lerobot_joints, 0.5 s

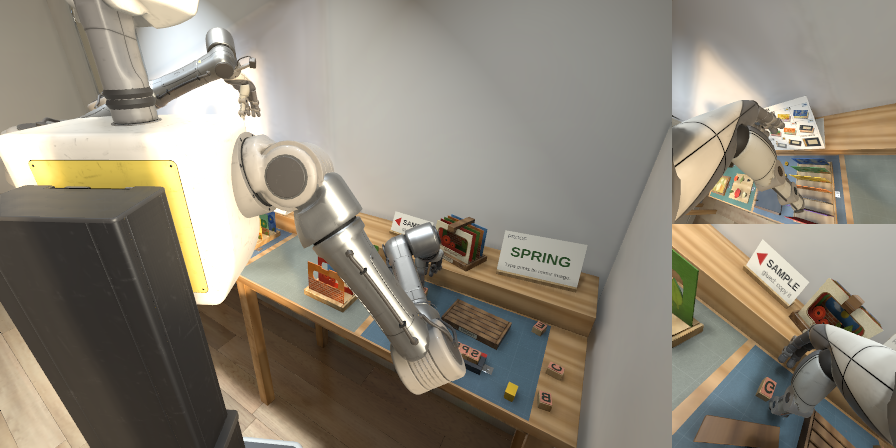R joints -16 35 3 117 13 -66 37, 443 -524 67, 3 -1 -100, 90 -42 3, 56, tips 13 15 134, 26 86 136, 7 87 135, -11 44 71. L joints 85 40 -51 104 60 -102 72, 688 56 523, 0 0 -100, -100 0 0, 104, tips 9 10 133, 25 -112 135, 6 -113 135, -11 -113 131. Torso joints 840. Base. Camera -435 -365 701, 88 11 -45, 11 -99 -3
{"right_j1.pos": -16.1, "right_j2.pos": 35.4, "right_j3.pos": 2.8, "right_j4.pos": 116.8, "right_j5.pos": 13.5, "right_j6.pos": -65.6, "right_j7.pos": 37.1, "right_grip.pos": 54, "right_thumb_x.pos": 12.7, "right_thumb_y.pos": 14.8, "right_thumb_z.pos": 134.0, "right_index_x.pos": 26.1, "right_index_y.pos": 86.5, "right_index_z.pos": 135.6, "right_middle_x.pos": 6.7, "right_middle_y.pos": 87.0, "right_middle_z.pos": 135.5, "right_ring_x.pos": -10.8, "right_ring_y.pos": 43.6, "right_ring_z.pos": 71.2, "left_j1.pos": 85.1, "left_j2.pos": 39.6, "left_j3.pos": -50.7, "left_j4.pos": 103.6, "left_j5.pos": 59.8, "left_j6.pos": -101.8, "left_j7.pos": 71.7, "left_grip.pos": 100, "left_thumb_x.pos": 8.8, "left_thumb_y.pos": 9.9, "left_thumb_z.pos": 133.1, "left_index_x.pos": 24.9, "left_index_y.pos": -112.5, "left_index_z.pos": 134.8, "left_middle_x.pos": 6.5, "left_middle_y.pos": -112.5, "left_middle_z.pos": 135.3, "left_ring_x.pos": -11.4, "left_ring_y.pos": -113.3, "left_ring_z.pos": 131.3, "t1.pos": 840.2, "forward.pos": 0.0, "left.pos": 0.0, "turn_left.pos": 0.0}

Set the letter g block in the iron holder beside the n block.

{"right_j1.pos": -16.2, "right_j2.pos": 34.3, "right_j3.pos": 2.2, "right_j4.pos": 114.8, "right_j5.pos": 12.3, "right_j6.pos": -63.5, "right_j7.pos": 36.8, "right_grip.pos": 44, "right_thumb_x.pos": 13.7, "right_thumb_y.pos": 19.9, "right_thumb_z.pos": 134.0, "right_index_x.pos": 26.1, "right_index_y.pos": 82.0, "right_index_z.pos": 135.6, "right_middle_x.pos": 6.7, "right_middle_y.pos": 81.6, "right_middle_z.pos": 135.5, "right_ring_x.pos": -10.8, "right_ring_y.pos": 43.8, "right_ring_z.pos": 70.9, "left_j1.pos": 85.1, "left_j2.pos": 39.6, "left_j3.pos": -50.7, "left_j4.pos": 103.5, "left_j5.pos": 59.8, "left_j6.pos": -101.8, "left_j7.pos": 71.7, "left_grip.pos": 100, "left_thumb_x.pos": 8.8, "left_thumb_y.pos": 9.9, "left_thumb_z.pos": 133.1, "left_index_x.pos": 24.9, "left_index_y.pos": -112.5, "left_index_z.pos": 134.8, "left_middle_x.pos": 6.5, "left_middle_y.pos": -112.5, "left_middle_z.pos": 135.3, "left_ring_x.pos": -11.4, "left_ring_y.pos": -113.3, "left_ring_z.pos": 131.3, "t1.pos": 840.2, "forward.pos": 0.0, "left.pos": 0.0, "turn_left.pos": 0.0}
